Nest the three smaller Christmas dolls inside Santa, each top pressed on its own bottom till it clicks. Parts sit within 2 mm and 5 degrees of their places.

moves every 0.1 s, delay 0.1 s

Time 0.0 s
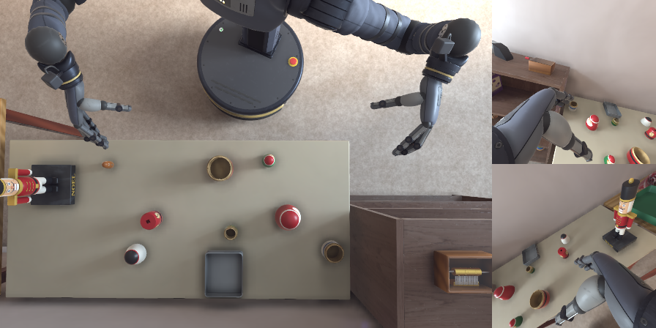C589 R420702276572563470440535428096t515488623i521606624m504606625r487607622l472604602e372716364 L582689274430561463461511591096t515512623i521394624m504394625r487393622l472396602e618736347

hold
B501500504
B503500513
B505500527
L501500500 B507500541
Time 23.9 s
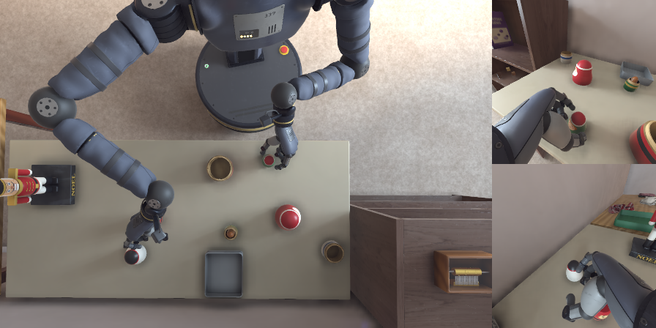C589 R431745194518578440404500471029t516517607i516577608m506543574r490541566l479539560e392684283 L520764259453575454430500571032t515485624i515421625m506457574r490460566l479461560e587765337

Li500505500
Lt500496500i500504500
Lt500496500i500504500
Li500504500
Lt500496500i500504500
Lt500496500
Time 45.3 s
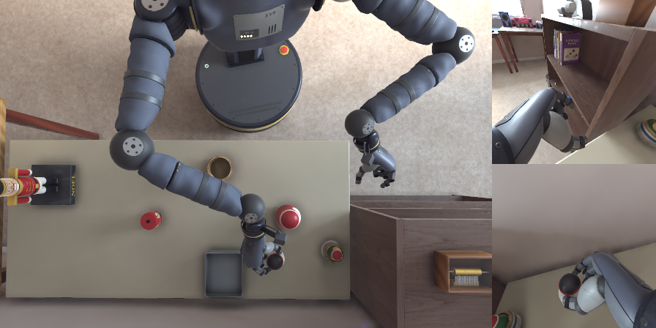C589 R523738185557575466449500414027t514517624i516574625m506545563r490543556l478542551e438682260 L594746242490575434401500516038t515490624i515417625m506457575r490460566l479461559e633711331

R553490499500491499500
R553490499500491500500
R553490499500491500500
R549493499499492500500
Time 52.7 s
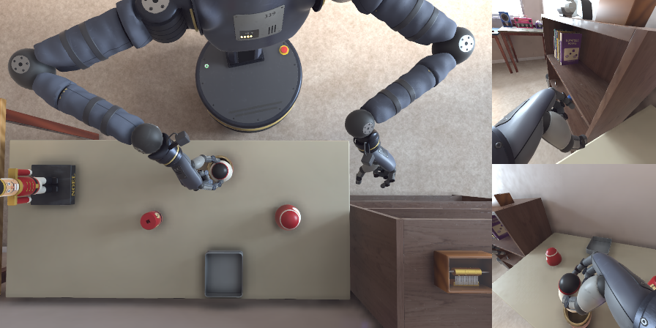C589 R481730249566574512517502401028t515517624i515574626m506545563r490543556l478542551e375691308 L594747242490575434401500516038t515490624i515417625m506457575r490460566l479461559e633711331

R495515504
R498518502
R499519501
R500519500
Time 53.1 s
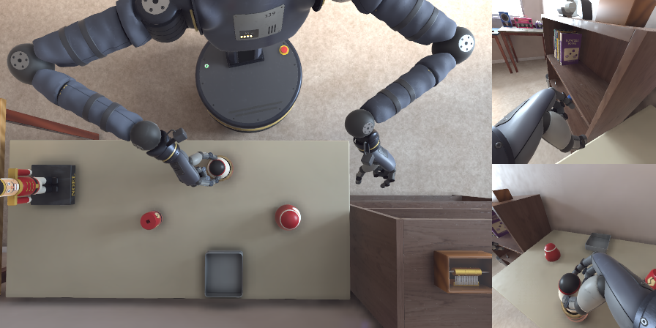C589 R479736251566574512516502401028t515517624i515574626m506545563r490543556l478542551e374693311 L594746242490575434401500516038t515490624i515417625m506457575r490460566l479461559e633711331

R500519500
R500518500
R500516500
R500512500
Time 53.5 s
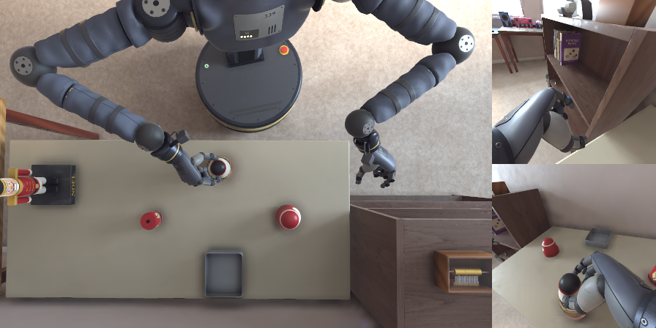C589 R479744251566574512516502401028t515517624i515574626m506545563r490543556l478542551e374694310 L594746242490575434401500516038t515490624i515417625m506457575r490460566l479461559e633711331

R500508501
R500504500
R500502500
hold
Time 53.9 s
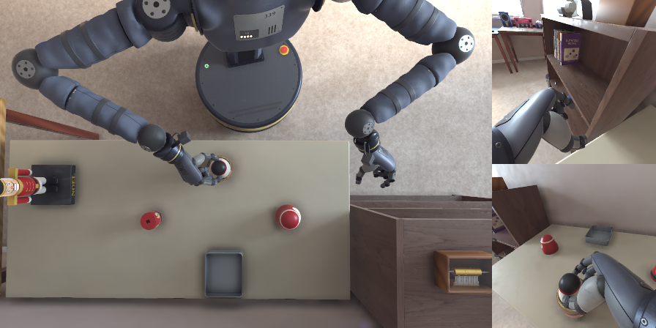C589 R479748251566574512517502401028t515517624i515574626m506545563r490543556l478542551e375695309 L594746242490575434401500516038t515490624i515417625m506457575r490460566l479461559e633711331

hold
R500500500500499500500t500509499i501491499 L494499498500501500500t500508500i500492500
Rt499500500i500499500 L486498495500503500500t500510500i500489500
Rt500499500i500502500 L475497490500506500500e490500483
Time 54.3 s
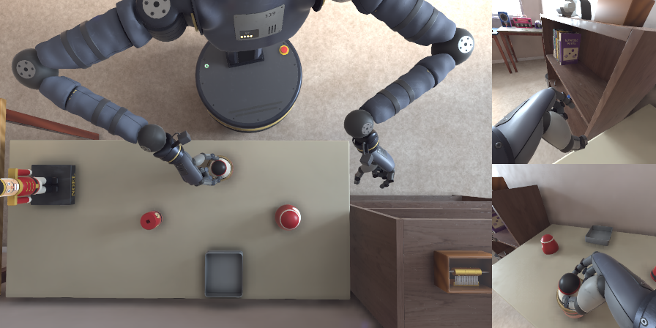C589 R479748251566574513517502402028t515517624i515574626m506545563r490543556l478542551e375695309 L592746241489575435401500517044t515493624i515413625m506457575r490460566l479461559e633711330

R500498500t500497500i500503500 L466496486501508500500i500496500e487499477
R499494500t500497500i500503500 L457495484501510500500e482501472
R497487499t500493500i500508500m500499503r500499502l500499501 L452494482501511500500e479502470
R496477499t500487500i500514500m500499506r500498506l501497503 L450492481501512500500e478499470
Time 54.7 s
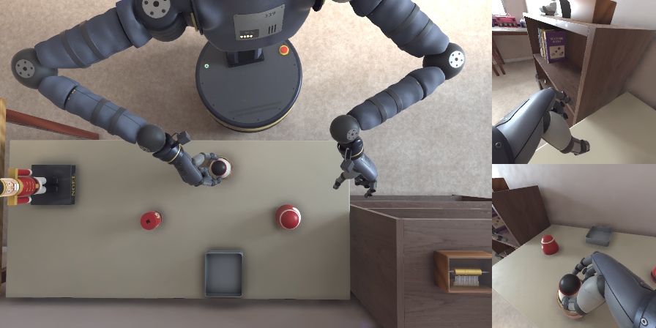C589 R478747251566574513517502402033t515513624i515578626m506545563r490543556l478542551e375694309 L576744235481575437404500529054t515500624i515406625m506457575r490460566l479461559e627712321

R494470498t500490500r500499504l500499504 L450492482501513500500
R486472493500503500500m500500506r500499503l500499503 L450491482501513500500
R478478486500507500500m500500506r500499505l500501504 L451492482500512500500e474498474
R468485478500510500500m500499505r500499505l501499504 L455498482500510499500e473499476
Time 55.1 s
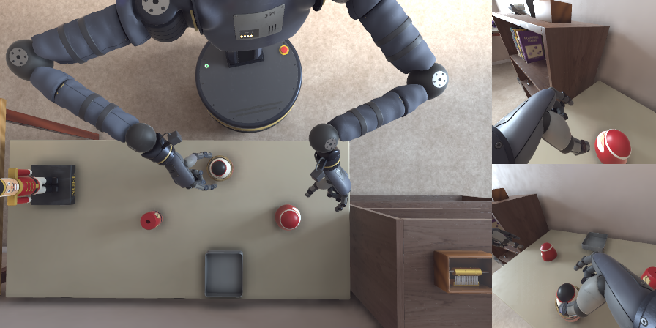C589 R474735248566574511514502401050t515503624i515591626m506544570r490541561l478540555e373692313 L555741227470576443411499546054t515500624i515406625m506457575r490460566l479461559e617712308

R461489473500513500500l501499504 L463505483500508499500e476501481
R459490472500514500500r500500502 L476509487500505500500
R460490473500513500500 L489508492
R464490475500512500500 L497506497
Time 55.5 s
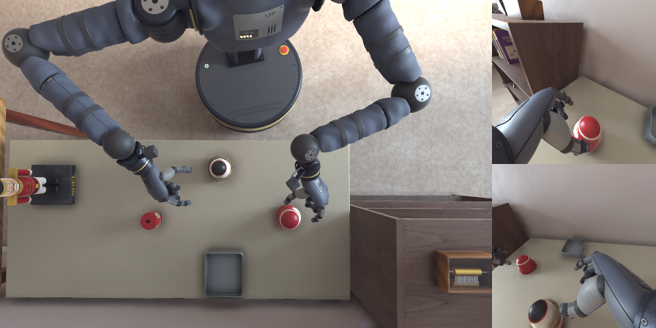C589 R458730237567574498496502400050t515502624i515591626m506543574r490540566l479539559e371692320 L541743221465577447416500555054t515500624i515406625m506457575r490460566l479461559e607712300

R469491478500511500500 L499503499
R477493485500508500500
R485496490500505500500 L500501499
R493498495
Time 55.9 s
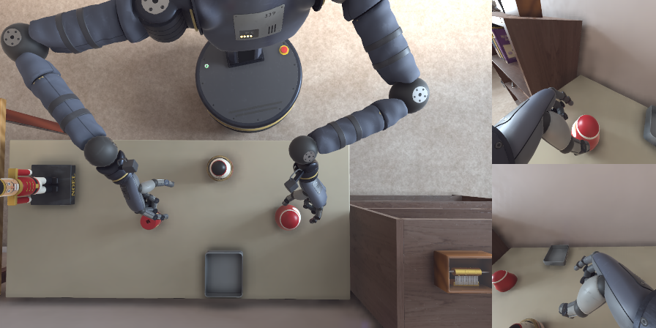C589 R446727228567574489482502402050t515502624i515591626m506543574r490540566l479539559e370692323 L540744220465577446416500555054t515500624i515406625m506457575r490460566l479461559e606713299

hold
hold
R504501504499499500500t500505500i500498499
R509502508499498500500i500497499
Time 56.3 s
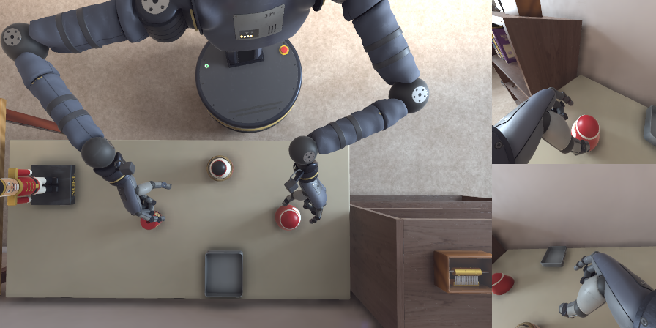C589 R445727227566574489481502402050t515502624i515591626m506543574r490540566l479539559e370692323 L540745220465577446416500555054t515500624i515406625m506457575r490460566l479461559e606713299

R515503514500496500500t500504500i500497500
R520504519500494500500t500504500i500497500
R526505525499492500500t500501500i500498500
R531506530499490500500
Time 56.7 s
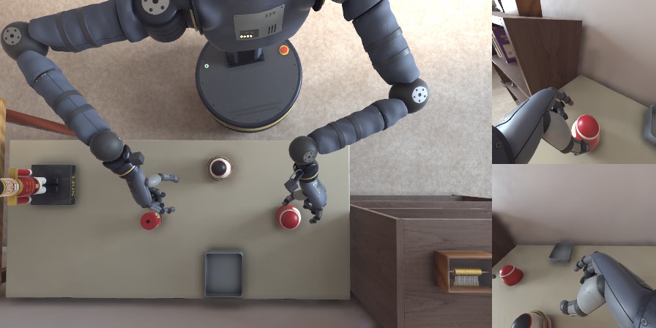C589 R452728234567574493488501401042t515508624i515587625m506543574r490540566l479539559e370692324 L540745220465577446416500555054t515500624i515406625m506457575r490460566l479461559e606713299

R533506532499489499500t500499500
R533506531500490499500
R529511524500492500500
R524514516500495500500
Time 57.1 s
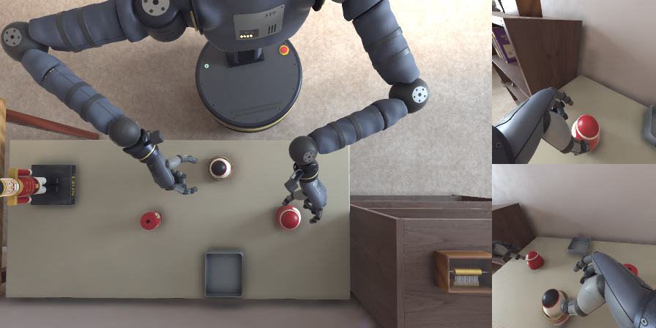C589 R465731248568573502502500400042t515508624i515586625m506543574r490540566l479539559e370692323 L540744220465577446416500555054t515500624i515406625m506457575r490460566l479461559e606713299

R516513509500497499500
R509509504
R504506501
hold
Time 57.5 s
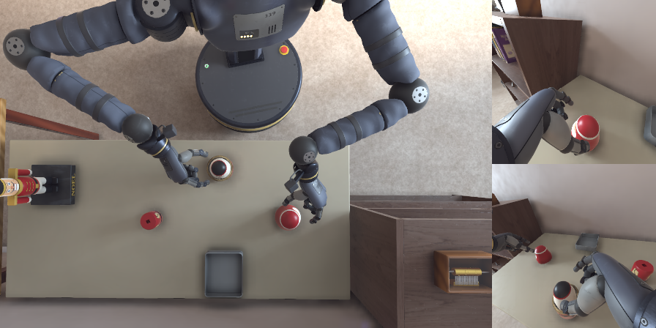C589 R472736251568573504506500400042t515508624i515586625m506543574r490540566l479539559e371693320 L540745220465577446416500555054t515500624i515406625m506457575r490460566l479461559e606713299

hold
hold
R502504500
R506509500
R510516500
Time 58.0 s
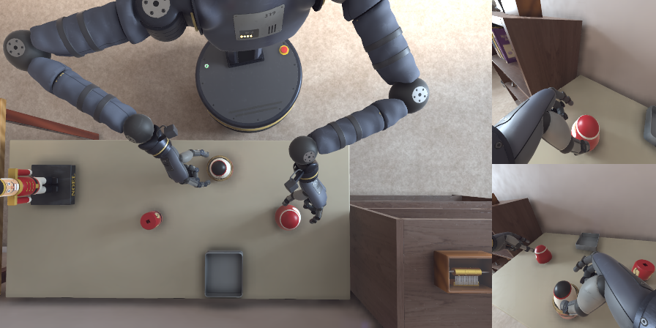C589 R472737251568573504506500400042t515508624i515586625m506543574r490540566l479539559e371693319 L540744220465577446416500555054t515500624i515406625m506457575r490460566l479461559e606713299

R513521500
R513520501
R510515501
R507511501
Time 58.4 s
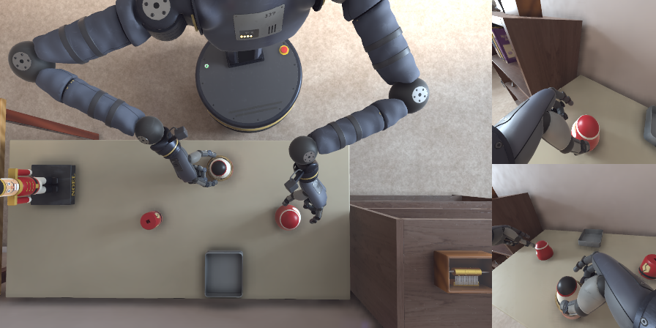C589 R477745251568573504506500400042t515508624i515586625m506543574r490540566l479539559e373695312 L540745220465577446416500555054t515500624i515406625m506457575r490460566l479461559e606713299

R505508501
R503504501500500501500
R501501500
hold
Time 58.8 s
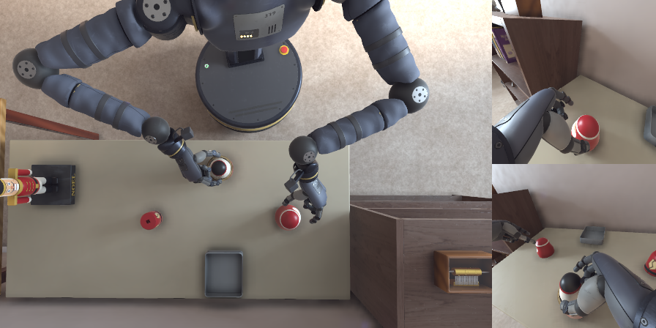C589 R479748251568573504506500400042t515508624i515586625m506543574r490540566l479539559e375696309 L540744220465577446416500555054t515500624i515406625m506457575r490460566l479461559e606713299

hold
Rt500505500i500494500
hold
Ri500494500
Rt500504500i500495500
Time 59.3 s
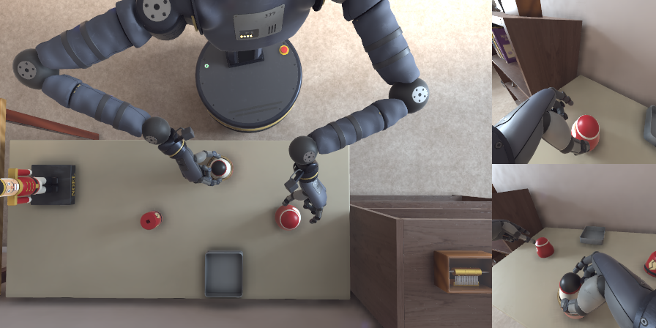C589 R479748251568573504506500400036t515511624i515581625m506543574r490540566l479539559e375696309 L540745220465577446416500555054t515500624i515406625m506457575r490460566l479461559e606713299

Ri500495500
Rt500503500i500495500
Rt500504500i500496500
Rt500504500i500501500
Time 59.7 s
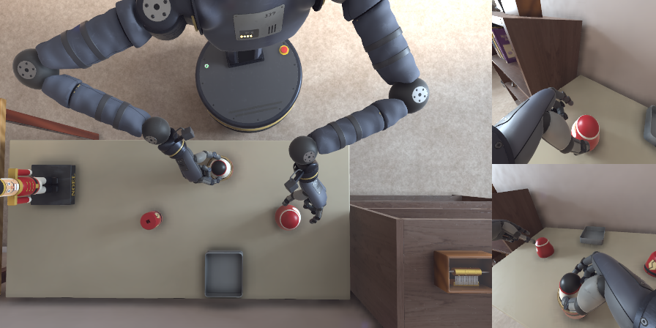C589 R479748251568573504506500400030t515514624i515576625m506543574r490540566l479539559e375696309 L540745220465577446416500555054t515500624i515406625m506457575r490460566l479461559e606713299

Rt500502500i500497500
Rt501508499i501490499m500500498r500501498l500500499
Rt501514498i501483497m500500497r500500497l501500497
Rt501516497i501483496m500500497
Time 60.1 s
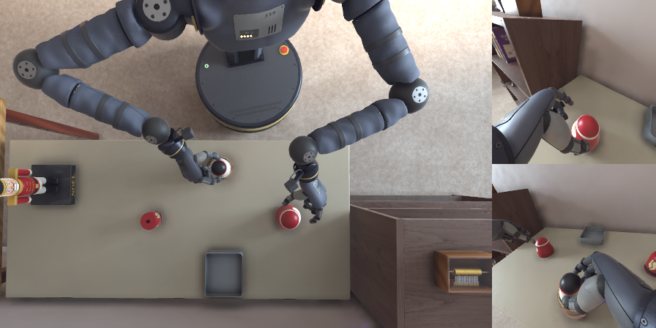C589 R479748251568573504506500400028t515516624i515575625m506543573r490540565l478539559e375696309 L540744220465577446416500555054t515500624i515406625m506457575r490460566l479461559e606713299

Rt501518497i502482496m500500497r500500497l501501497
Rm500500497r500500497l501501497
Rm500500497
Rt501519497m500500497r500500497l500500498
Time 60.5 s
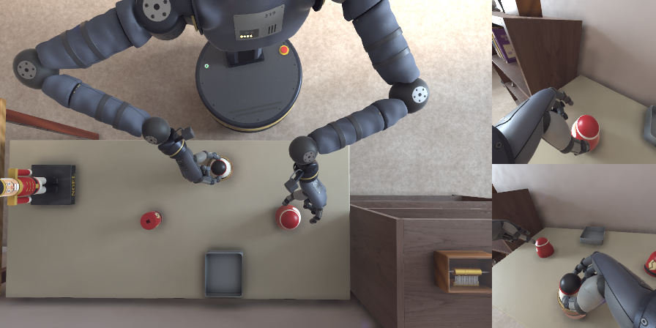C589 R479748251568573504506500400027t515516624i515574625m506543569r490540561l479540555e375696309 L540744220465577446416500555054t515500624i515406625m506457575r490460566l479461559e606713299

hold
R500499500m500500497r500501497l500500498
R500498500
R499498499
Rm500501498r500501499l500501499
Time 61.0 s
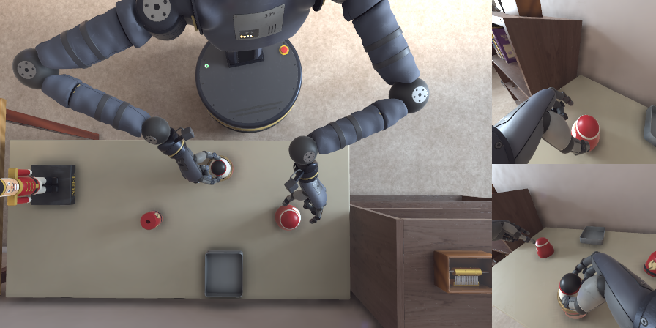C589 R479748251568573504506500400027t515516624i515574625m506543565r490541558l479540552e375696309 L540745220465577446416500555054t515500624i515406625m506457575r490460566l479461559e606713299

R499500499
R500501500
R500502500m500501499r499501499l500501499
hold
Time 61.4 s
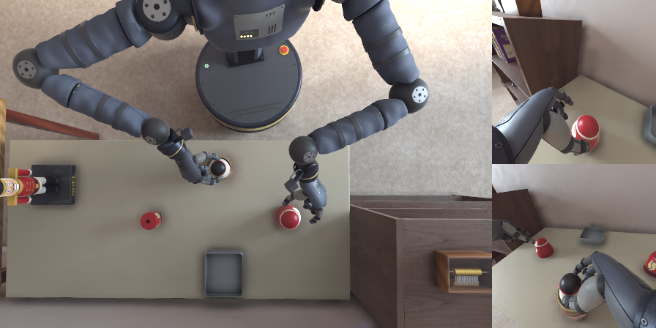C589 R479748251568573504506500400028t515516624i515574625m506544563r490542557l478541551e375696309 L540744220465577446416500555054t515500624i515406625m506457575r490460566l479461559e606713299

hold
R500500500t501514498i501487498 L499504499
R500500500500499500500t500505500i500496500 L497510496
R500499500t500499500i500501500 L494517492
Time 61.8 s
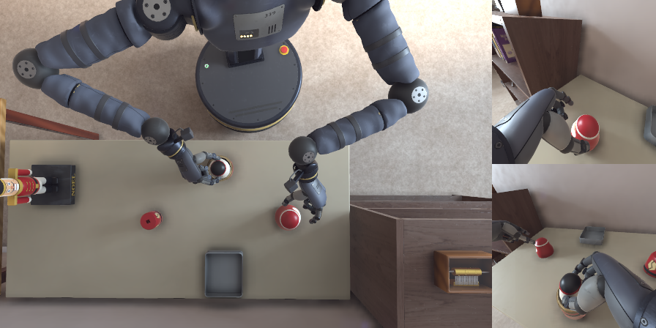C589 R479748251568573504506500400028t515516624i515574625m506545563r490542556l478542551e375696309 L540746220465577446416500555054t515500624i515406625m506457575r490460566l479461559e605713299

R500498500t500498500i500502500 L492521489500501500500
R499493500t500497500i500503500 L492521490
R498487500t500496500i500503500 L495517492500500500500
R496477500t500489500i500512500m500499505r500499504l500500503 L496513495e493503497
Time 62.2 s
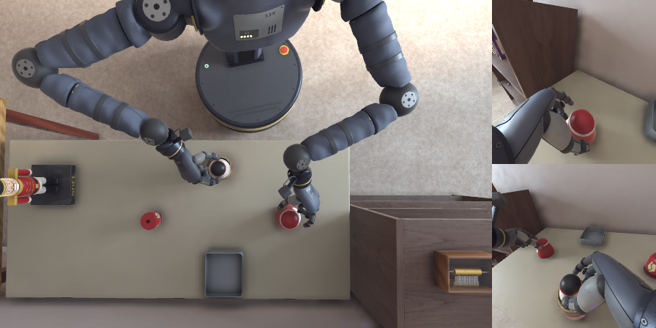C589 R478746251568573505507500400032t515514625i515578625m506545563r490542556l478542551e374695310 L537754215465577447417500556054t515500624i515406625m506457575r490460566l479461559e601717298

R494471500t500489500i500513500m500498507l500499503 L497509497
R485477498500502500500m500499508r500499507l501498506 L499503498
R475487495500505499500m500500506r500499505l500499503
R463498493500508499500m500500505r500499505
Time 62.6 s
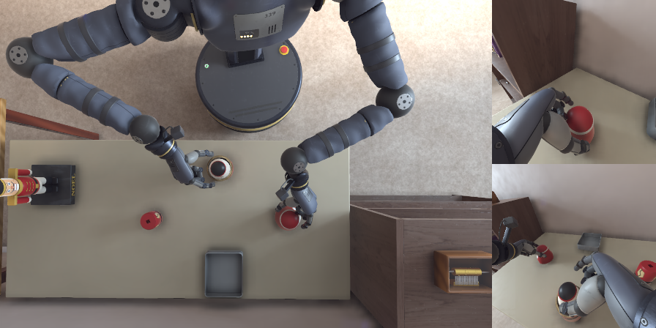C589 R474737250568573503505500400049t514503625i515590625m506543570r490541562l478540555e372693315 L536757214465577447417500555054t515500624i515406625m506457575r490460566l479461559e599719297

R454505493500510500500r500500502l500500502
R450506496500513500500r500500502
R449505498500514500500e494498541
R454504500500513500500l501500501e496499538
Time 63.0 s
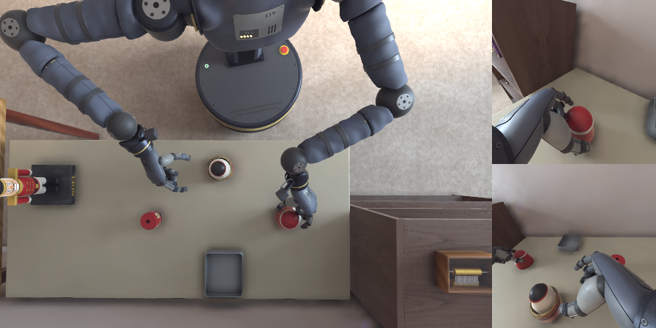C589 R454738247568573492488500401050t514502625i515591625m506543574r490540565l478540558e369692330 L536757214465577447417500555054t515500624i515406625m506457575r490460566l479461559e599719297

R460502501500511501500l501500501e499499531
R471502501500509501500
R482502501500506500500
R492501500l500499501
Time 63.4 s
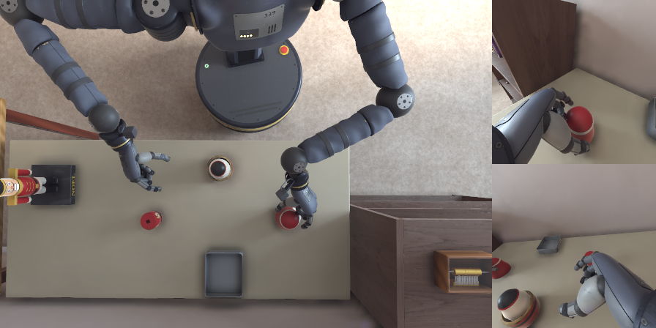C589 R439739247566573482473499404050t514502625i515591625m506543574r490540566l479540559e368691344 L536757214465577447417500555054t515500624i515406625m506457575r490460566l479461559e599718297

hold
hold
hold
R507498501500498500500t500504500i500496500
R514496501500496500500
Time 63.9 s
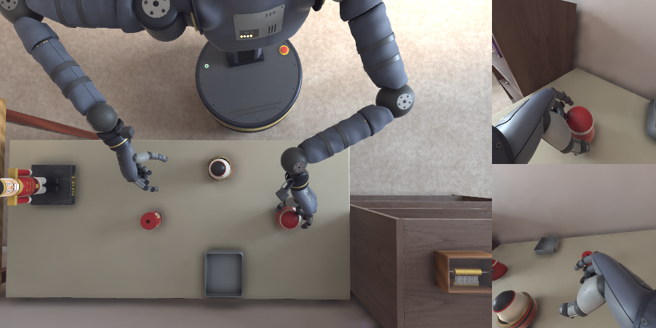C589 R437739247566573481472500404050t514502625i515591625m506543574r490540566l478539560e368691345 L536757214465577447417500555054t515500624i515406625m506457575r490460566l479461559e599718297

R526494502501492500500
R537491503501488500500i500498500
R546488504500485500500t501507500i501492500m500500499r500500499l500501499
R549487504500484500500t500501500i500498500m499500500r501500500l501500500
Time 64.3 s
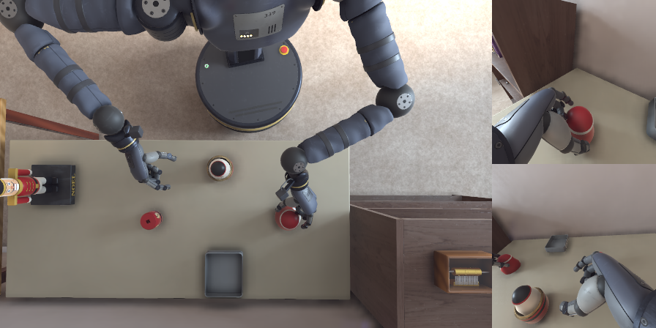C589 R448737248567573489484500401044t515506625i515587625m506543574r490540566l478539560e368691339 L536757214465577447417500555054t515500624i515406625m506457575r490460566l479461559e599718297

R546492503500486500500t501508500i501492500m500500498r500500499l501500499
R540500503500489500500t500498500i500504500m500500501r500500501l500500501
R527506502500493500500
R514508502i499506500
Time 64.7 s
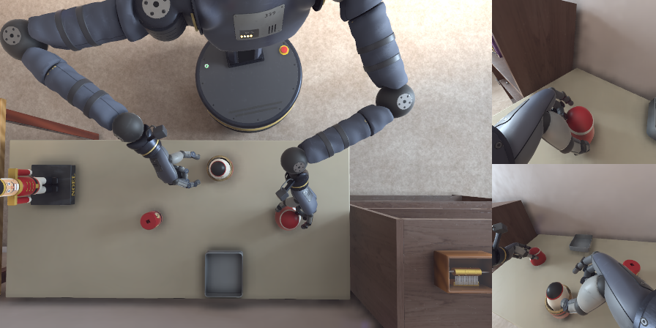C589 R467734250568573503504500400036t515511625i516581626m506543573r490540565l479539559e370692323 L536757214465577447417500555054t515500624i515406625m506457575r490460566l479461559e599718297

R505506501
R502503501
R501501500
hold
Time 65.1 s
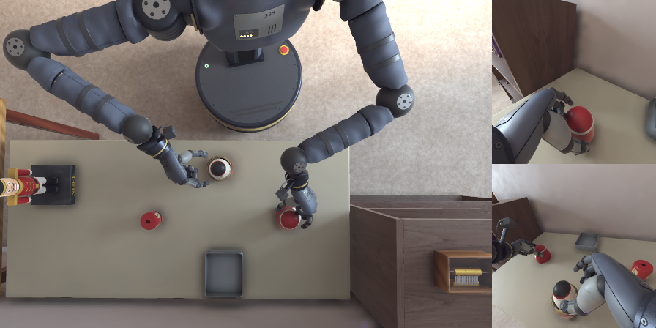C589 R471736251568573505506500400042t515507625i515586626m506543574r490540566l478539560e371693319 L536757214465577447417500555054t515500624i515406625m506457575r490460566l479461559e599718297

hold
hold
R502504500
R506509500
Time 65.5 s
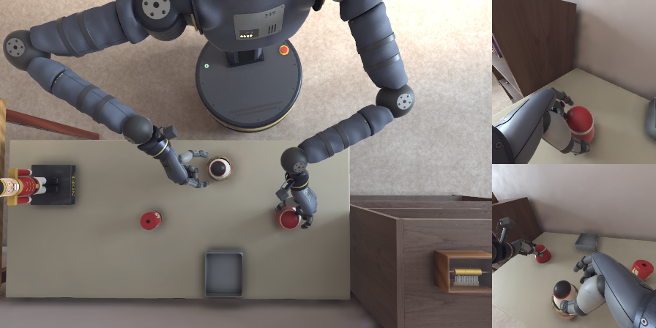C589 R471737251568573504506500400043t515507625i515586626m506543574r490540566l478539560e371693319 L536757214465577447417500555054t515500624i515406625m506457575r490460566l479461559e599718297

R510516500
R513520501
R513520501
R510516501
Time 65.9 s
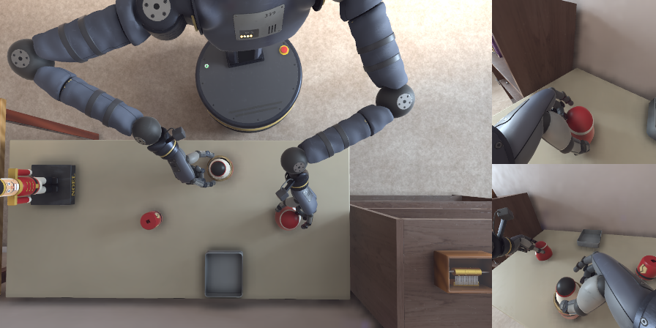C589 R476744251568573505506501400043t515507625i515586626m506543574r490540566l478539560e373694314 L536757214465577447417500555054t515500624i515406625m506457575r490460566l479461559e599718297

R507511501
R505507501
R503504500
hold
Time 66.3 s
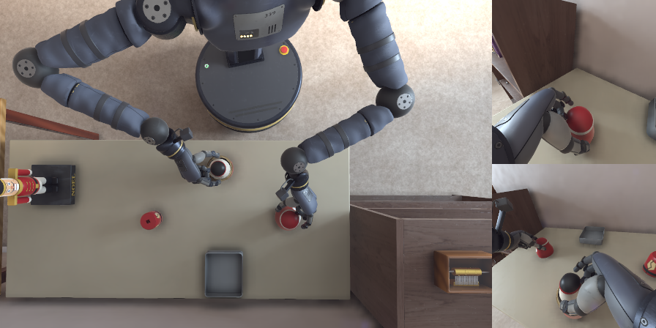C589 R479748251568573505506500400043t515507625i515586626m506543574r490540566l478539560e374696310 L536757214465577447417500555054t515500624i515406625m506457575r490460566l479461559e599718297

R500500500
R499500501499500500500
hold
R500500500
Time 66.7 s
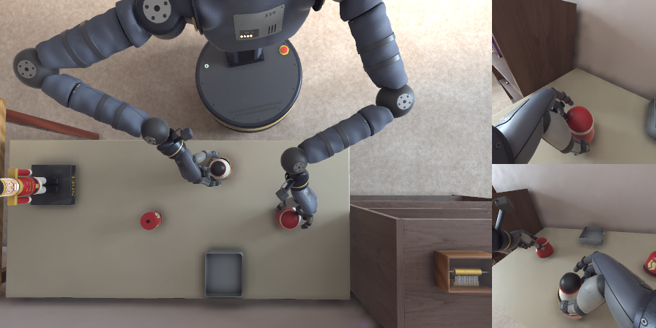C589 R478748251568573504506500400043t515507625i515586626m506543574r490540566l478539560e374696310 L536757214465577447417500555054t515500624i515406625m506457575r490460566l479461559e599718297

Rt500504500i500497500 Lt500495500i500505500
Ri500496500 Li500506500
Rt500504500i500496500 Lt500495500i500506500
Rt500503500i500496500 Lt500495500i500506500
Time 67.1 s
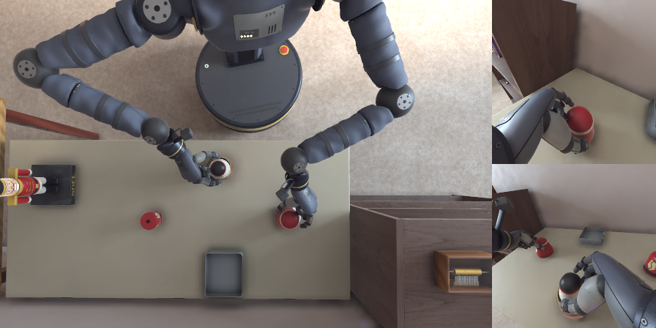C589 R479748251568573504506500400038t515510625i515584626m506543574r490540566l478539560e374696310 L536757214465577447417500555047t515496624i515411625m506457575r490460566l479461559e599718297

Rt500503500i500495500 Lt500495500i500506500
Rt500503500 Lt500495500i500506500
Rt500503500i500495500 Lt500496500i500505500
Rt500504500i500495500 Lt500501500i500501500
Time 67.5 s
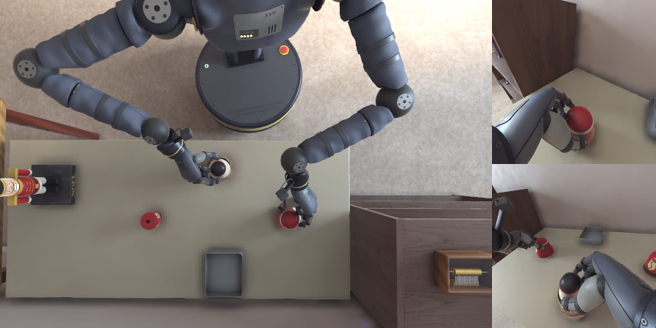C589 R479748251568573504506500400032t515514625i515579626m506543574r490540566l478539560e374696310 L536757214465577447417500555040t515492624i515417625m506457575r490460566l479461559e599718297

Ri500494500 Lt500494500i500507500m500500499r500500499
Rt500499500i500499500 Lt500487499i501513499m500500497r500500497l501500497
Rt501506499i501493499m500500499r500500499l501500499 Lt501481498i502518498
Rt501513498i502487498m500500497r500500497l501500497 Lm500500497r500500497
Rt501518497i502482496 Lt501481498i502519497m500500497r500500497l501500497
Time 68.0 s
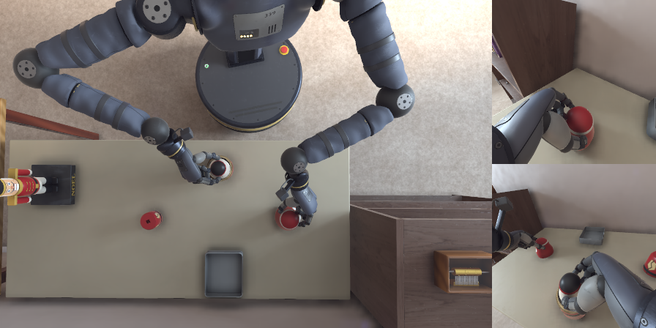C589 R479748251568573504506500400030t515515625i515576626m506543574r490540566l478539560e374696310 L536757214465577447417500555038t515490624i515419625m506457572r490460564l479461557e599718297

Rm500500497r500500497 Lm500500497r500500497
Rt501519497i501481496m500500497r500500497l501500497 Lm500500497r500500497
Ri502482496m500500497r500500497 Lm500500497r500500497l500500498
Rm500500497r500500497
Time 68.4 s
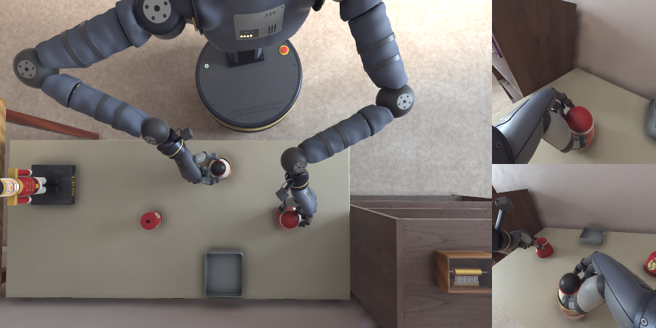C589 R479748251568573504506500400027t515516624i515574625m506543570r490540563l479539557e374696310 L536757214465577447417500555037t515490624i515419625m506457569r491460560l479461554e599718297

Rm500500497r500500497l500500498 Lm500500497r500499498l500499498
R500499500
R500498500m500500497r500501497l500500498
Lm500499498r499499499l500499499
